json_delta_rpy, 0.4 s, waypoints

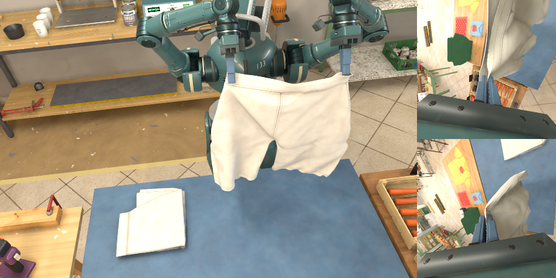R 427 -83 667, 57 1 -82, -82 0 -57, 4. L 428 252 666, 57 0 -82, -82 1 -57, 3. Base. Camera 1270 -158 1289, -70 -1 -72, 6 100 -6

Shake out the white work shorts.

{"right": {"position": {"x": -29.9, "y": 0.8, "z": -72.3}, "rotation": {"roll": -0.1, "pitch": -0.5, "yaw": 0.1}, "grip": 0.05}, "left": {"position": {"x": -30.8, "y": 1.0, "z": -73.3}, "rotation": {"roll": -0.4, "pitch": -0.2, "yaw": 0.1}, "grip": 0.04}, "base": {"forward": -0.4, "left": 0.1, "turn_left": 0.0}}
